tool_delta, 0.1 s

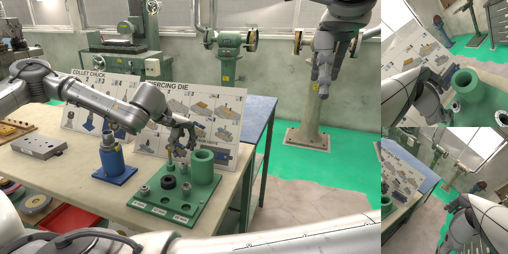R 249 149 487, 0 100 0, 41 0 91, 104, tips 9 -10 133, 25 112 135, 7 113 135, -11 113 131. L -37 441 728, 0 100 0, -69 0 -72, 46, tips 14 -20 134, 26 -82 136, 7 -82 135, -11 -44 71. Base. Camera 1400, -1 44 90, 100 3 0

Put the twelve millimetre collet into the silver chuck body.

R500500500t500500500 L499500525500500500492t501496500i500504499m500504500r500500500 B500500500
